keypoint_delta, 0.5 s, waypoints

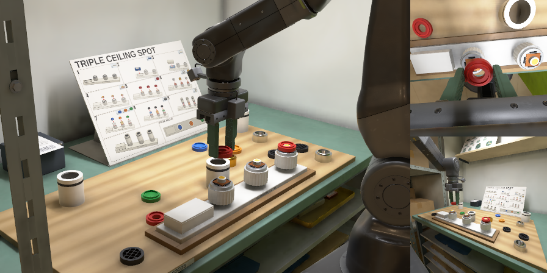R 41 413 1009, 0 100 0, 67 0 75, 43. Base. Camera 574, 1 36 93, 100 -1 0

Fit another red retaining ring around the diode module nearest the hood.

R500504482507500506494501491 B500500500
